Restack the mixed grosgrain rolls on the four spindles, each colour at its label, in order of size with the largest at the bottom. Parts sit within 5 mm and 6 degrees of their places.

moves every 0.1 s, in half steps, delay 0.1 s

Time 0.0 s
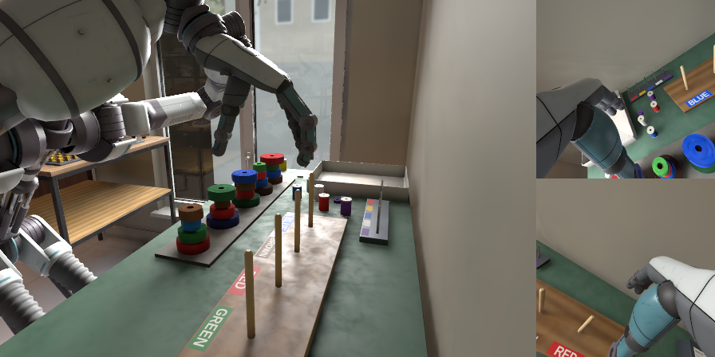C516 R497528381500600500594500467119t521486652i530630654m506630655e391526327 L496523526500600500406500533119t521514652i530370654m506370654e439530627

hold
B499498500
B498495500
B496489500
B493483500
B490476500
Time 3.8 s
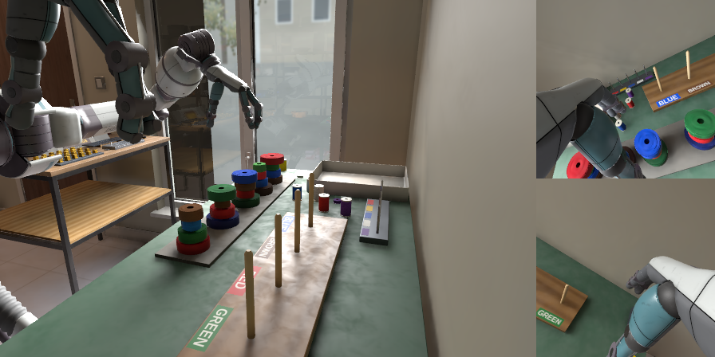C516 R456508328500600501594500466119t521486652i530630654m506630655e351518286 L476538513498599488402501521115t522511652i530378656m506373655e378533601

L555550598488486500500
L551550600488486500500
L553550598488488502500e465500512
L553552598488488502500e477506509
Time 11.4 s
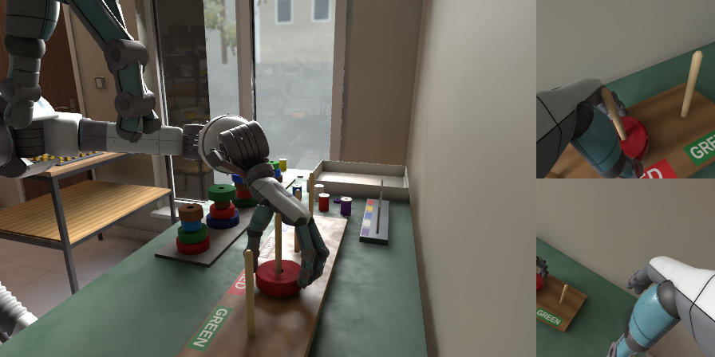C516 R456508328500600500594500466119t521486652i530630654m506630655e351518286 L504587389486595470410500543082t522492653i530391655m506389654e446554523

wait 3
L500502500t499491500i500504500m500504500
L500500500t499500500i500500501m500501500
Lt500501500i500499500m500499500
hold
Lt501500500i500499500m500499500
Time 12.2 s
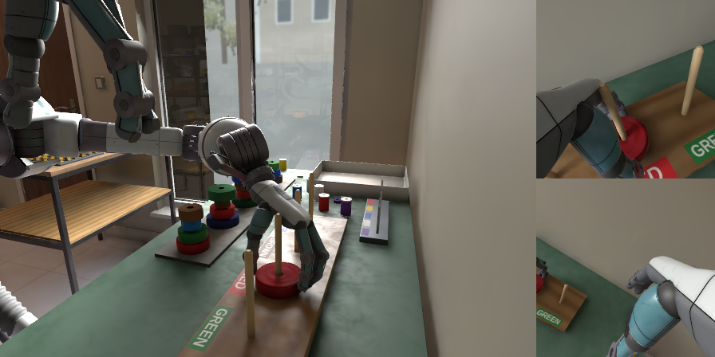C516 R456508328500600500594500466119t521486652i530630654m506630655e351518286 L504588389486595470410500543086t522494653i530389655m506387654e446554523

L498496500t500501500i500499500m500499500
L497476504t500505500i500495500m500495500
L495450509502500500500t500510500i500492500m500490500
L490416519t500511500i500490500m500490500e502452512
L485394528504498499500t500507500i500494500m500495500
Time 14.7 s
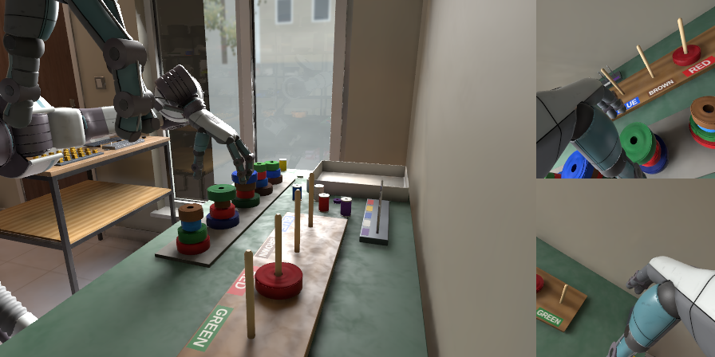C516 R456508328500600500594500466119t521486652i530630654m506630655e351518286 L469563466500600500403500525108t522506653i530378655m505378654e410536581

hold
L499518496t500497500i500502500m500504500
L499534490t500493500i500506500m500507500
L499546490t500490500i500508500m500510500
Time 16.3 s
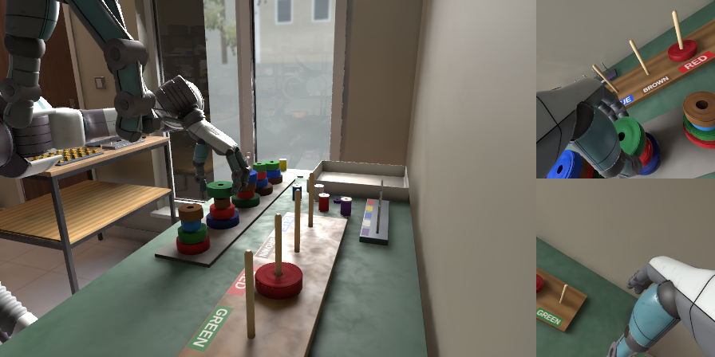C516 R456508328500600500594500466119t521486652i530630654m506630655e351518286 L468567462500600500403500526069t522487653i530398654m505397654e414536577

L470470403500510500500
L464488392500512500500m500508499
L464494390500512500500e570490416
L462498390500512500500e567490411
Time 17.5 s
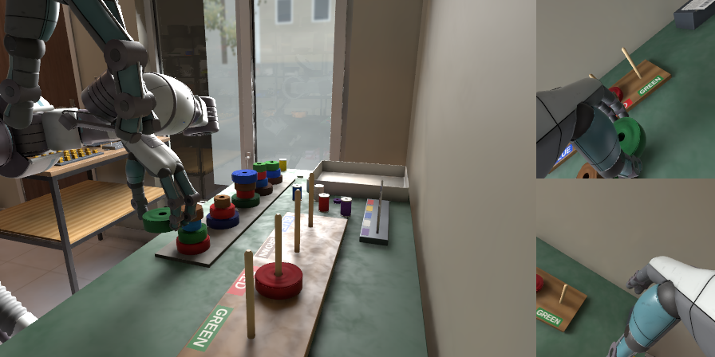C516 R456508328500600500594500466119t521486652i530630654m506630655e351518286 L447568400500600500412500547069t521487653i530399654m505397655e447535522

L468556403498510500500e521524409
L468556405500510500500
L469556411500510498500
L473560427498508498500
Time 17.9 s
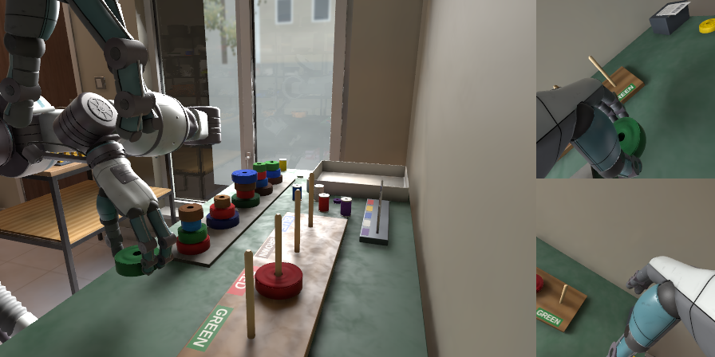C516 R456508328500600500594500466119t521486652i530630654m506630655e351517286 L440579381500600501415499553069t521487653i530399654m505397655e451541503

L481560446498506500500e504534451
L490554471498504500500e501526476
L497540488
L498528496
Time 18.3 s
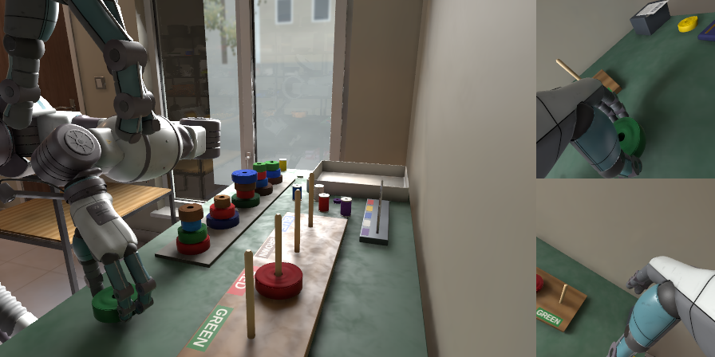C516 R456508328500600500594500466119t521486652i530630654m506630655e351518286 L437591372500600500417500556069t521487653i530399654m505397655e451546496

L500518498
hold
hold
hold
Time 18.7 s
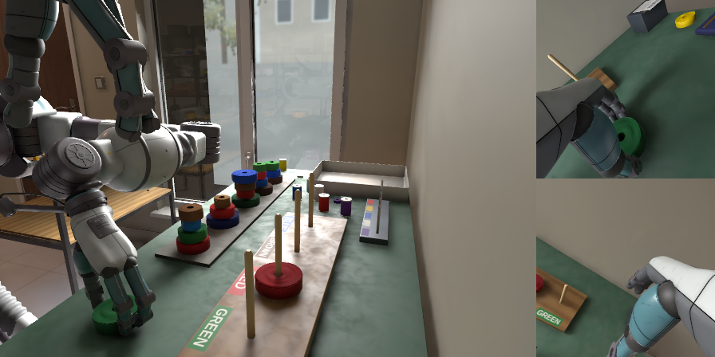C516 R456508328500600500594500466119t521486652i530630654m506630655e351518286 L436594371500600500418500557069t521487653i530399654m505397655e451548496

Lt500486499i500509499m501506499
Lt500495500i500503500m500502500
Lt500501500i500499500m500499500
hold
L500500500i500499500m500499500
L500496500t500501500i500499500m500499500
L500480502t500503500i500497500m500497500
L501462508t500507500i500491500m500493500
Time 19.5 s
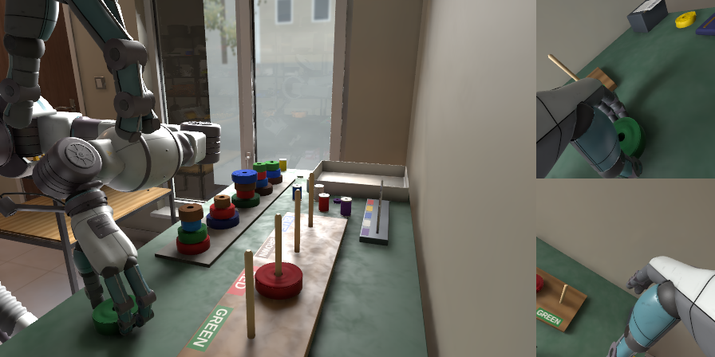C516 R456508328500600500594500466119t521486652i530630654m506630655e351518286 L436593371500600500418500557074t521490653i530397654m505395655e451548496

L508442527500498500500t500509500i500489500m500491500
L516436550500494500500t500506500e498460547
L526444575500492500500e493466573
L530456593500490500500e487476590
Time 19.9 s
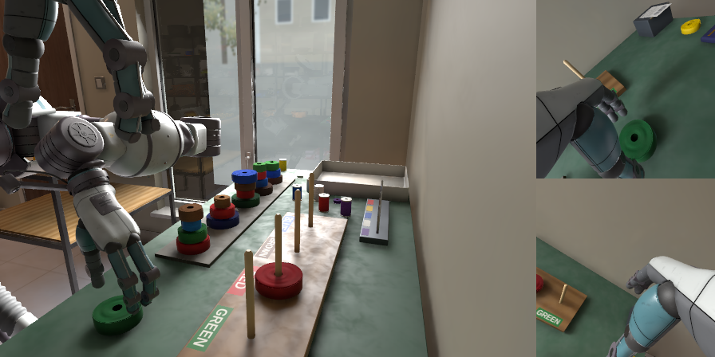C516 R456508327500600500594500466119t521486652i530630654m506630655e351518286 L439582378500600500416500554091t521498653i530386655m505386655e451541505

L531466601502490502500e481480601
L533466601502490500500e477482602
L533466599502490500500e472482600
L531470601500490500500e466488601
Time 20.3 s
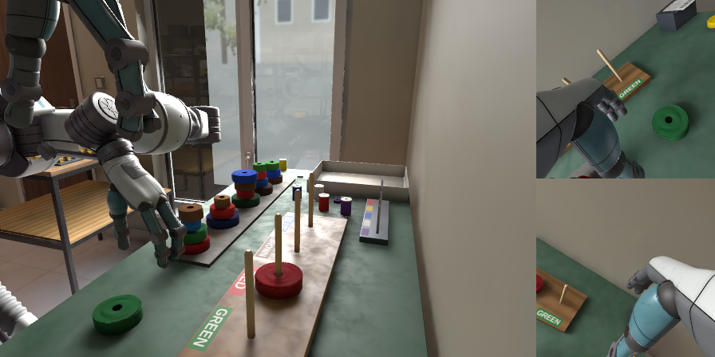C516 R456508328500600500594500466119t521486652i530630654m506630655e351518286 L445575398501600500413501549092t521498653i530386655m505386655e446538525

L533466601500490502500e461484602
L531468601502490502500e458484598
L531466599502490500500
L530470595502490500500
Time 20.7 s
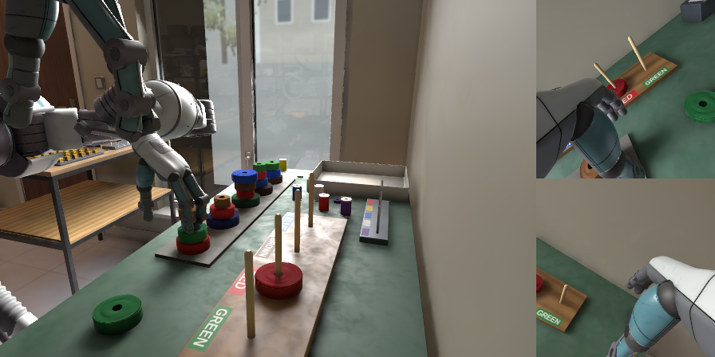C516 R456508328500600500594500466119t521486652i530630654m506630655e351518286 L452568418500600500410500543092t521498653i530386655m505386655e438535545

L526474577500492500500
L519482554
L510492529502498500500
hold
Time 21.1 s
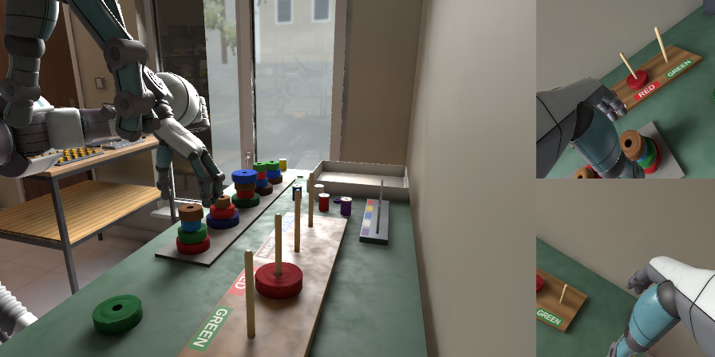C516 R456508328500600500594500466119t521486652i530630654m506630655e351518286 L456564432500600499408500539092t521498653i530386655m505386655e432535556

hold
hold
hold
L499516496t500497500i500504500m501503500
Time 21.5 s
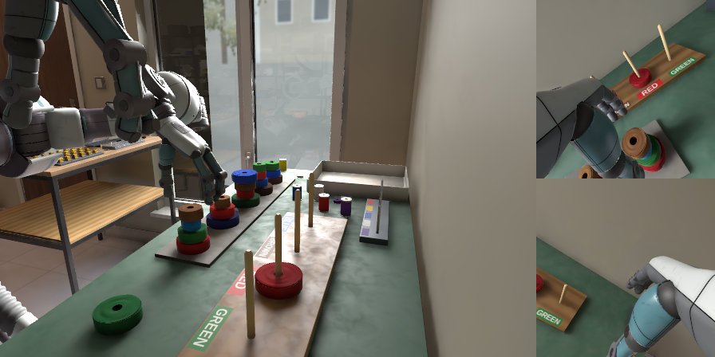C516 R456508328500600500594500466119t521486652i530630654m506630655e351518286 L456564432500600500408500538092t521498653i530386655m505386655e432535556

L497532490t500493500i500507500m501507500e503508496
L497544490t500490500i500510500m500510500e502510498
L499540494t500489500i500511500m500511500e500514500
L500528498t500489500i500511500m500511500
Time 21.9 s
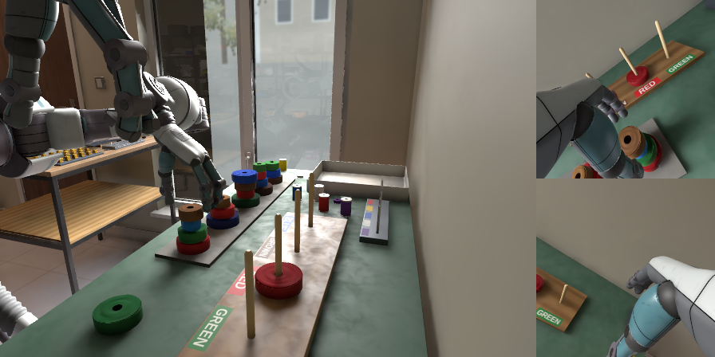C516 R456508328500600500594500466119t521486652i530630654m506630655e351518286 L456570431500600500408500538076t521491653i530394654m506394655e432537555

L498516498t500490500i500511500m500511500
Lt500491500i500511500m500511500
Lt500491500i500505500m500505500
Lt500498500i500505500m500501500
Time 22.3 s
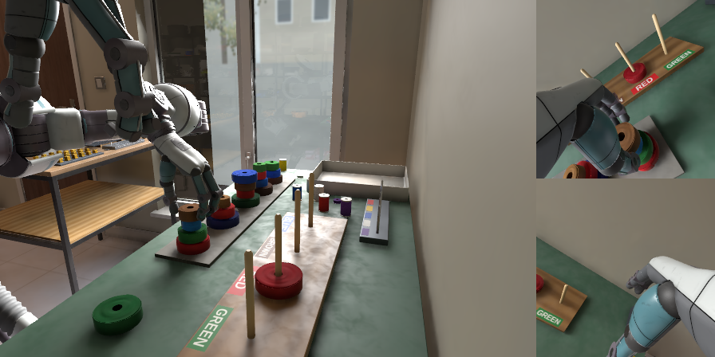C516 R456508328500600500594500466119t521486652i530630654m506630655e351518286 L456573431500600500408500538052t521480653i530408655m506407655e432538555

Lt500497499m500502499
Lt500491498i500507498m500505498
L500498500t501484497i500509498m500507498
L500488498
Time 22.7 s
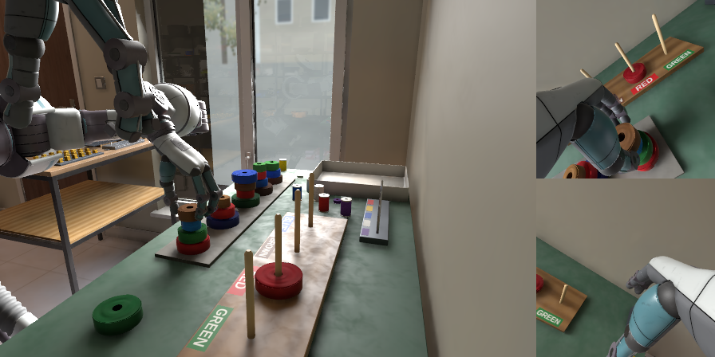C516 R456508328500600500594500466119t521486652i530630654m506630655e351518286 L456573431500600500408500538049t522478653i530411654m506407654e432538555

L499476490t501483498i500510499m500508499
L492468469500502500500
L483472444500506500500
L476500418500508500500i499510498m501508498e543494426
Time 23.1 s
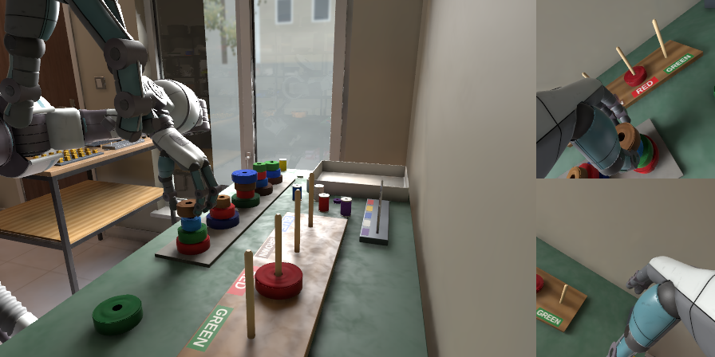C516 R456508328500600500594500466119t521486652i530630654m506630655e351518286 L455568427500600500408500539048t522478653i530411655m505408655e436536549

L474534405500510500500e545508412
L474566407500508500500e542526414
L476580418500508500500e533538423
L480584434498506500500e521544445
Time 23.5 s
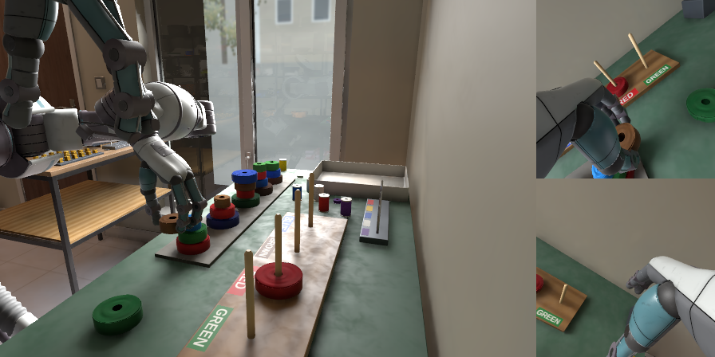C516 R456508327500600500594500466119t521486652i530630654m506630655e351518286 L450576409500600501410500544048t522478653i530411655m506408655e444540532

L484578450498506500500e513542458
L488564469e507536475
L494550485e502530488
L499532492e500520498
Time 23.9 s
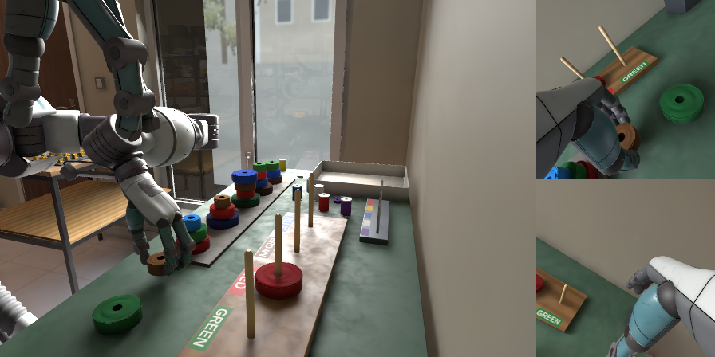C516 R456508328500600500594500466119t521486652i530630654m506630655e351518286 L446590400500600500412500547048t522478653i530411655m506408655e446547526

L500520498e498514500
L498510500e500504502
hold
hold
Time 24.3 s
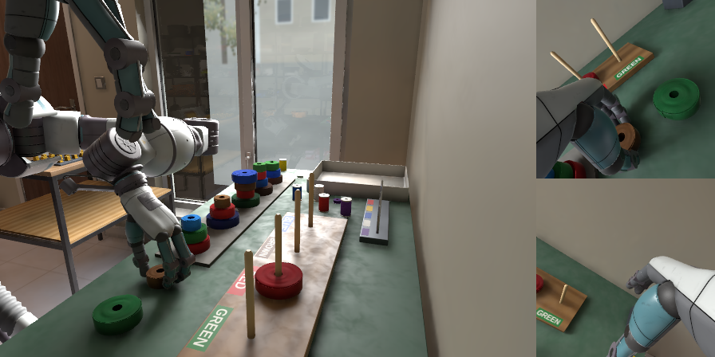C516 R456508328500600500594500466119t521486652i530630654m506630655e351518286 L446594400500600500412500547048t522478653i530411655m506408655e446548526

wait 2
L500500500t500491499i500505499m500504499
Lt500501500i500501500m500501500
L500498500i500499500m500499500
hold
Lt500499500i500498500m500498500
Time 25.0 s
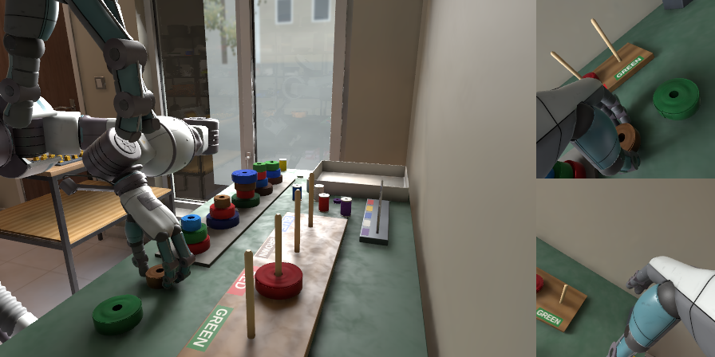C516 R456508328500600500594500466119t521486652i530630654m506630655e351518286 L446594399500600500412500547051t522480653i530410655m506407655e446548526

L500496500t500501500
L502480502t500504500i500494500m500495500
L503458510t500507500i500490500m500492500
L510440533500498500500t500509500i500488500m500490500
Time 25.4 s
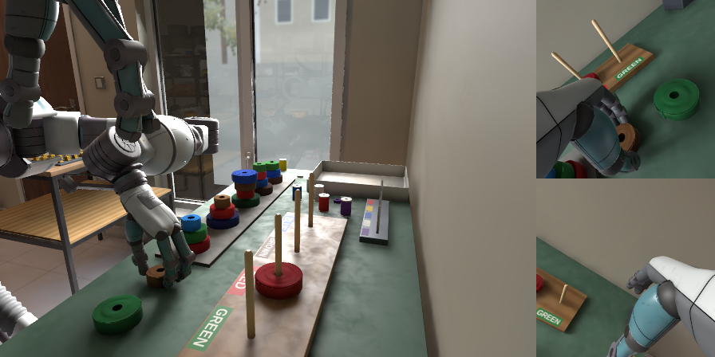C516 R456508328500600500594500466119t521486652i530630654m506630655e351518286 L447591400500600500412500547057t522482653i530406655m506404655e446547526

L516432559500494500500i500490500m500492500
L523438584500492500500e470464578
L527448597500492500500t500501500i500498500e459468592
L531454603500492500500e450472601
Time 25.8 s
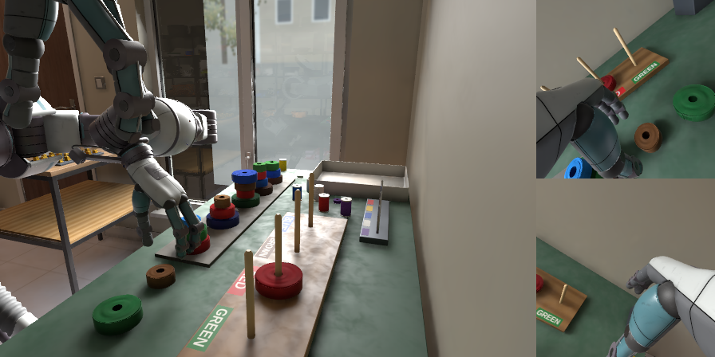C516 R456508328500600500594500466119t521486652i530630654m506630655e351518286 L450579412500600500410500544075t522490653i530395655m505394655e440540541

L531456599500490502500
L524464582
L515476559502494500500
L508488529
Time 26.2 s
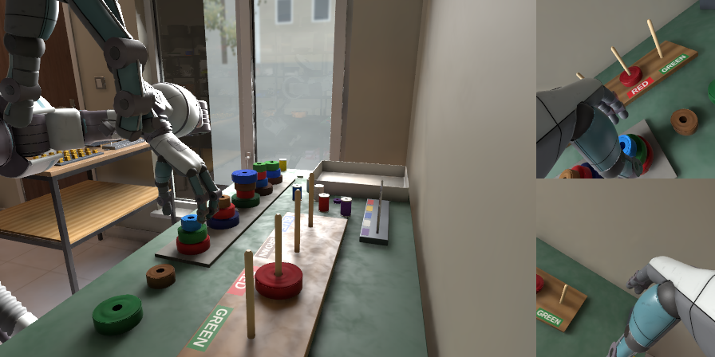C516 R456508328500600500594500466119t521486652i530630654m506630655e351518286 L456571430500600499408500539075t522490653i530395655m505394655e432537556

hold
hold
hold
hold
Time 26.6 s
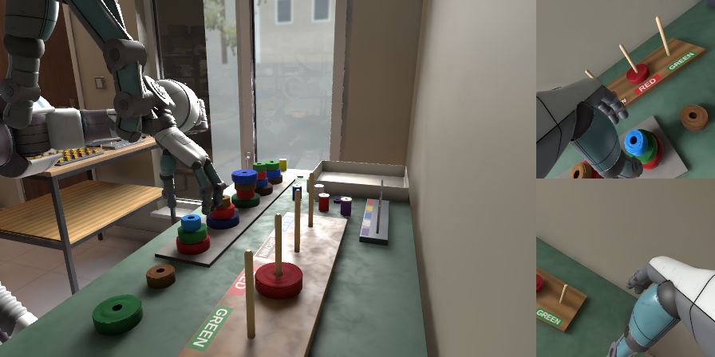C516 R456508328500600500594500466119t521486652i530630654m506630655e351518286 L456570433500600500408500538075t522490653i530395655m505394655e431537557

L499518496t500497500i500503500m500504500
L499534492t500493500i500507500m500507500
L499544490t500490500i500510500m500510500
L499538492t500489500i500511500m500511500e502512498
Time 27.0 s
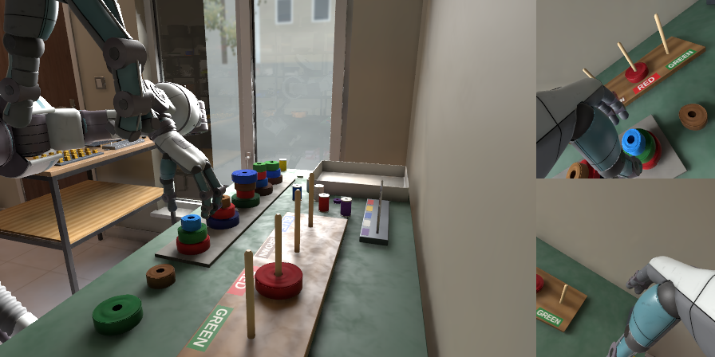C516 R456508328500600500594500466119t521486652i530630654m506630655e351518286 L456574432500600500408500538066t522486653i530399655m506399655e432540556

L499528496t500490500i500511500m500511500e500506500
L500514500t500491500i500511500m500511500
Lt500491500i500506500m500506500
Lt500496500i500505500m500505500
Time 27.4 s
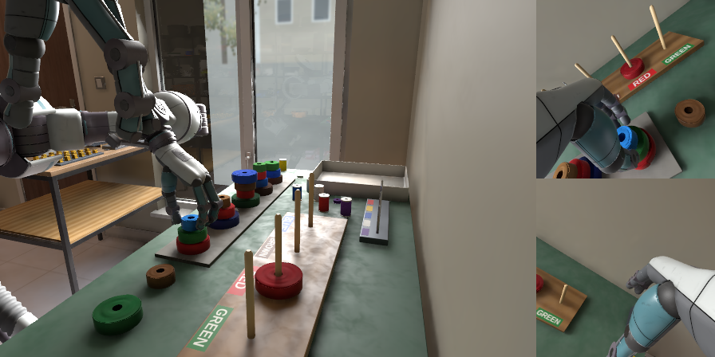C516 R456508328500600500594500466119t521486652i530630654m506630655e351518286 L456579431500600500408500538041t522474654i530413655m506412655e432540556

L500502500t500498499i500502499m500502499
L500500500t500492498i500506498m501505498
L500492498t500485496i500509497m501506497
L497482492t500489498i500505499m500504499
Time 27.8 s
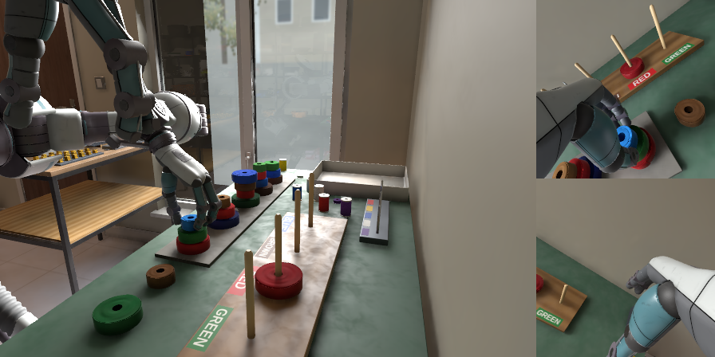C516 R456508328500600500594500466119t521486652i530630654m506630655e351518286 L456578431500600500408500538037t522473653i530416654m506414654e432540556

L493470479500502500500t500488498i499506499m500506499
L487466459500504500500
L479480432500508500500t500489498e538488437
L473504411500508500500e547496413
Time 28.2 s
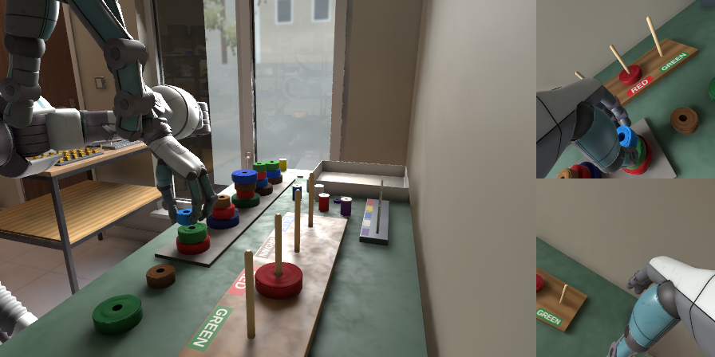C516 R456508328500600500594500466119t521486652i530630654m506630655e351518286 L453573424500600500409500541037t522473653i530416654m505414655e436538548

L471528401500510500500e547508407
L472542407500508500500e541520410
L476548424500508500500t500488498i500507499m500507498e529524428
L481546446498506500500t500486497i500508498e518526449
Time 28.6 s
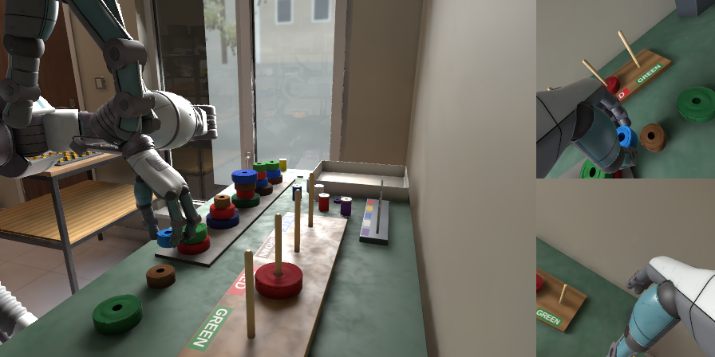C516 R456508327500600500594500466119t521486652i530630654m506630655e351518286 L448580405500600501411500546037t522473653i530416654m505414655e445541530

L489538465498504500500t500488498i500507499e510520468
L494532481
L497524488i500506499m501506498
L499516494
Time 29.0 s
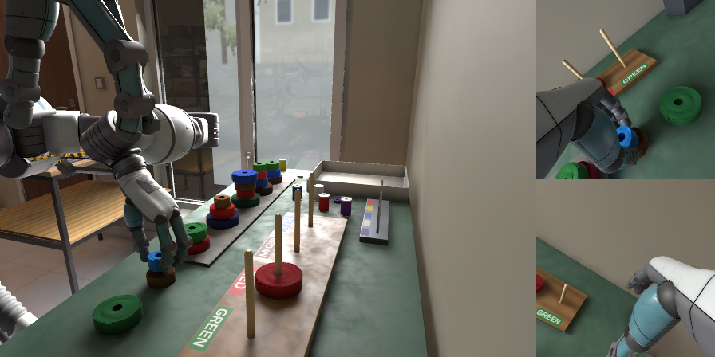C516 R456508328500600500594500466119t521486652i530630654m506630655e351518286 L446587400500600500412500547037t522473653i530417655m505414655e446544526

L500508498t500488498
hold
Lt500486497i500507498
Lt500487497i500506498
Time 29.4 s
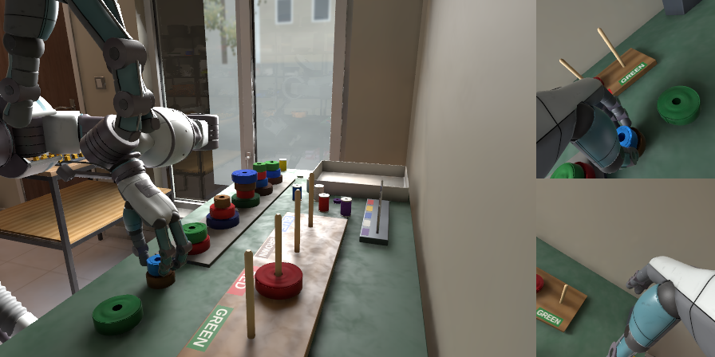C516 R456508328500600500594500466119t521486652i530630654m506630655e351518286 L446587400500600500412500547037t522473653i530417654m506414655e446545525

Lt500485497i500507498m500507498
Lt500492499i500504499m500503499
L500500500t500500501i500500501m500500501
Lt500501500i500499500m500499500
hold
Lt500500499i500499499m500499499
